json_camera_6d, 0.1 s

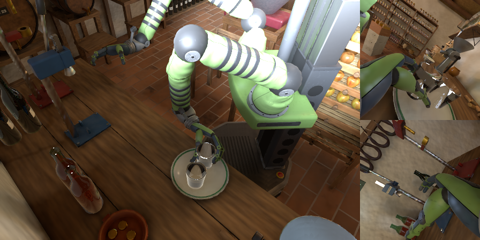R -305 -249 1013, -3 71 -70, -100 -3 2, 113, tips 15 -23 143, 23 105 144, 6 105 144. L 89 150 899, -8 93 -36, -98 0 21, 67, tips 15 1 146, 23 -82 144, 6 -81 144. Camera 810, -1 -67 -74
{"right": {"position": [-0.305, -0.249, 1.013], "rotation": [0.002, -0.704, -0.710, -0.999, -0.025, 0.022], "gripper": 0.113, "thumb": [0.015, -0.023, 0.143], "index": [0.023, 0.105, 0.144], "middle": [0.006, 0.105, 0.144]}, "left": {"position": [0.089, 0.150, 0.899], "rotation": [-0.192, -0.372, -0.908, -0.978, -0.002, 0.208], "gripper": 0.067, "thumb": [0.015, 0.001, 0.146], "index": [0.023, -0.082, 0.144], "middle": [0.006, -0.081, 0.144]}}

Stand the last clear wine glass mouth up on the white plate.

{"right": {"position": [-0.305, -0.249, 1.013], "rotation": [0.002, -0.704, -0.710, -0.999, -0.026, 0.022], "gripper": 0.113, "thumb": [0.015, -0.023, 0.142], "index": [0.023, 0.105, 0.144], "middle": [0.006, 0.105, 0.144]}, "left": {"position": [0.088, 0.151, 0.900], "rotation": [-0.192, -0.371, -0.908, -0.978, -0.002, 0.208], "gripper": 0.052, "thumb": [0.016, -0.011, 0.148], "index": [0.022, -0.069, 0.142], "middle": [0.006, -0.074, 0.142]}}
